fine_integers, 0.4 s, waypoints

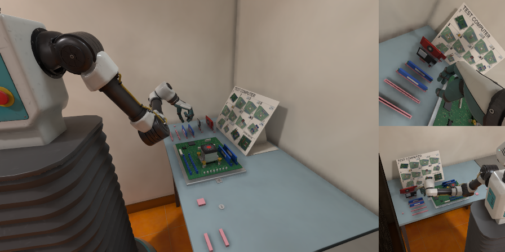R 414 -486 126, 0 -2 -100, 24 -97 2, 17, tips 15 31 124, 24 63 125, 7 63 125, -10 40 66, -21 39 60. Base. Camera -537 -423 510, 91 -8 -41, -11 -99 -6
41436,-48644,12638,31037,3750,-7,1672,1457,3113,12412,2358,6308,12535,655,6262,12530,-1018,4032,6608,-2139,3922,5953,0,0,0

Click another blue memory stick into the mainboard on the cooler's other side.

47827,-47993,7150,30637,2232,61,1694,1449,3103,12410,2356,6314,12534,654,6278,12537,-1025,4011,6573,-2062,3927,5914,12,7,1
